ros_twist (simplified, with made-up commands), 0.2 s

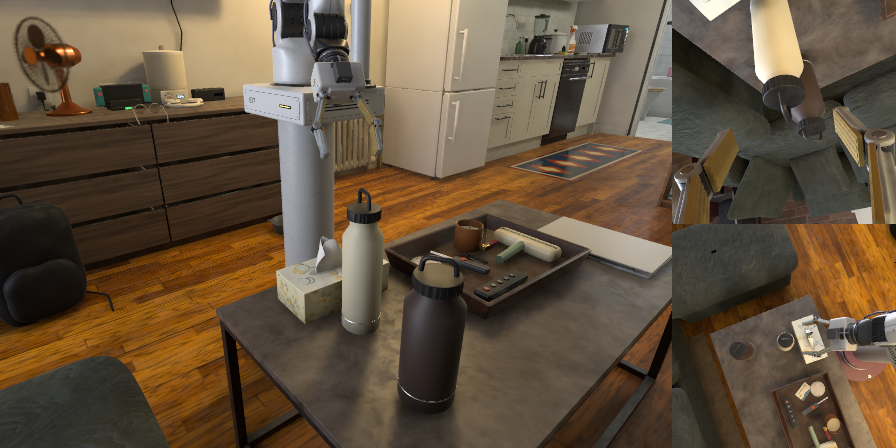R 204 447 357, 25 59 -77, -92 38 0, 96. Camera 726 1049 538, -58 -72 -39, -78 63 0

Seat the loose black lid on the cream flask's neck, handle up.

finished: true
